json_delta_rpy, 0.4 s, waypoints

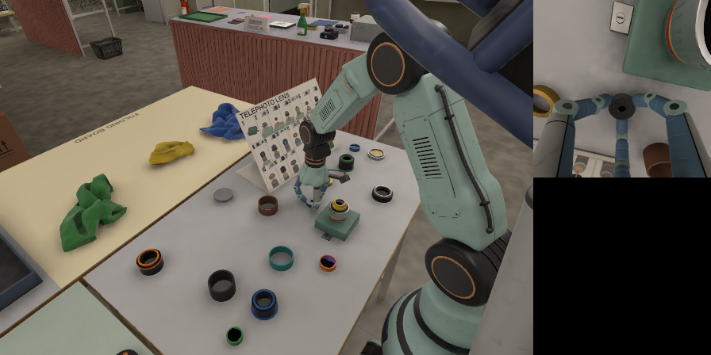R 393 -171 14, 0 0 -100, 30 95 0, 34, tips 0 -25 145, 21 12 145, -21 12 145. Base. Camera 38 500 701, 49 -62 -62, -80 -60 -4

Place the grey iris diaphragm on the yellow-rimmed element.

{"arm": {"position": {"x": 0.0, "y": 0.1, "z": 19.1}, "rotation": {"roll": 0.0, "pitch": 0.0, "yaw": -0.2}, "grip": 0.13, "thumb": {"thumb_x": 0.0, "thumb_y": 5.2, "thumb_z": -1.6}, "index": {"index_x": -6.4, "index_y": -3.8, "index_z": -2.4}, "middle": {"middle_x": 6.5, "middle_y": -4.0, "middle_z": -2.4}}, "base": {"forward": -0.1, "left": 0.3, "turn_left": 0.0}}
